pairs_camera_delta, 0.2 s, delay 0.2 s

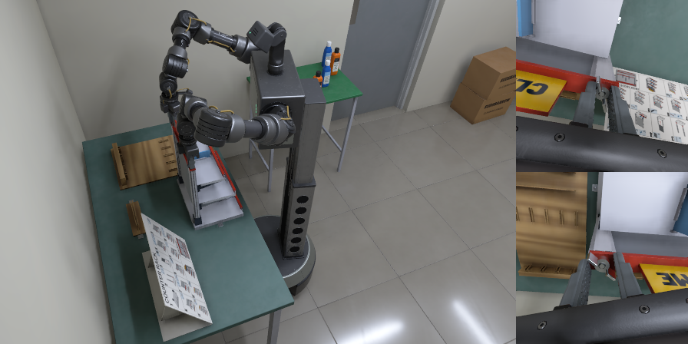R -372 -221 1842, -3 70 72, 64 57 -52, 30. L -267 -33 1663, -3 70 72, 39 67 -63, 17. Base. Camera 2428, 3 -70 -72

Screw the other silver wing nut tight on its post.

R: position x=+0 y=+0 z=+0 rotation rx=+0.0 ry=+1.3 rz=+1.2 grip=+16 | L: position x=+0 y=+0 z=+0 rotation rx=+0.0 ry=+1.1 rz=+1.0 grip=+30 | base forward=+0 left=+0 turn_left=+0.0
